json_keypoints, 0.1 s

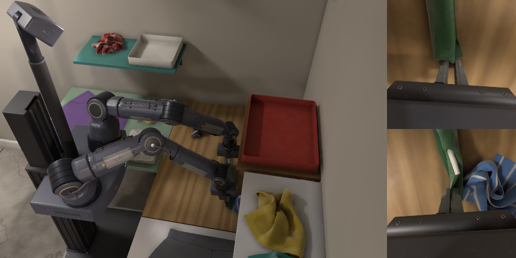R 646 22 789, 15 16 -98, 99 -6 14, 2. L 634 244 766, 2 -7 -100, -100 5 -3, 11. Base. Camera 681 -927 2154, -13 70 -70, 99 16 -2
{"right": {"points": [628.3, 2.7, 906.0, 635.3, 22.7, 787.4, 657.1, 21.5, 790.5]}, "left": {"points": [631.6, 252.3, 885.5, 618.9, 244.5, 765.4, 650.0, 242.9, 766.3]}, "base": [0.0, 0.0, 0.000]}

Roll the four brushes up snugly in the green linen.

{"right": {"points": [626.1, -1.9, 907.1, 632.5, 18.2, 788.4, 655.5, 16.9, 791.7]}, "left": {"points": [630.1, 252.8, 885.7, 622.5, 244.8, 765.8, 643.7, 243.6, 766.4]}, "base": [-0.1, 0.0, 0.000]}
